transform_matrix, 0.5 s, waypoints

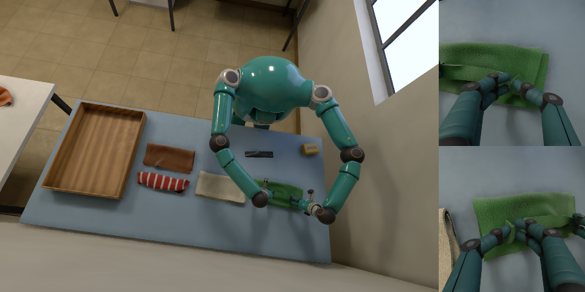R 534 56 54, -34 36 -87, 15 93 32, 4, tips 0 -10 143, 12 11 146, -12 11 145. L 551 222 56, -40 -15 -91, -2 99 -16, 3, tips 0 9 143, 12 -10 145, -12 -11 145. Base. Camera 757 -272 1117, -38 4 -92, -13 99 10
right matrix: -0.927 0.152 -0.344 0.534 0.021 0.934 0.356 0.056 0.375 0.323 -0.869 0.054; gripper: 0.004; thumb: 0.000 -0.010 0.143; index: 0.012 0.011 0.146; middle: -0.012 0.011 0.145
left matrix: -0.918 -0.021 -0.396 0.551 0.043 0.988 -0.152 0.222 0.394 -0.156 -0.906 0.056; gripper: 0.003; thumb: 0.000 0.009 0.143; index: 0.012 -0.010 0.145; middle: -0.012 -0.011 0.145
base: 0.000 0.000 0.000

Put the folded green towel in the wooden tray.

right matrix: -0.927 0.152 -0.344 0.535 0.021 0.934 0.357 0.049 0.375 0.324 -0.869 0.054; gripper: 0.043; thumb: 0.000 -0.033 0.146; index: 0.012 0.032 0.147; middle: -0.012 0.032 0.146
left matrix: -0.918 -0.021 -0.397 0.553 0.043 0.988 -0.151 0.229 0.395 -0.156 -0.905 0.056; gripper: 0.045; thumb: 0.000 0.033 0.146; index: 0.012 -0.032 0.147; middle: -0.012 -0.032 0.147
